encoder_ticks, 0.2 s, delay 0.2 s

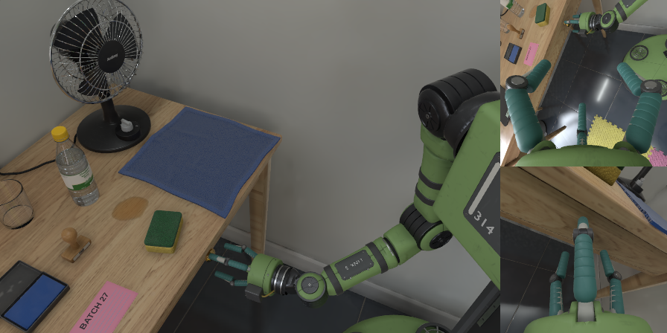R joints -12 -4 -1 84 -100 -45 46, 455 -341 677, 70 -70 -15, -25 -44 86, 66. L joints 30 35 -20 119 89 -88 141, 412 67 928, 1 -77 -64, -100 1 -3, 102. Torso joints 667. Camera 561 197 1523, -23 -67 -70, -95 32 0
1917,1998,2041,3002,911,1531,2570,66,2391,2450,1818,3401,3057,1042,3657,102,667

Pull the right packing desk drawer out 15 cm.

1959,2020,2057,2957,930,1549,2574,66,2390,2450,1818,3401,3058,1042,3657,102,667
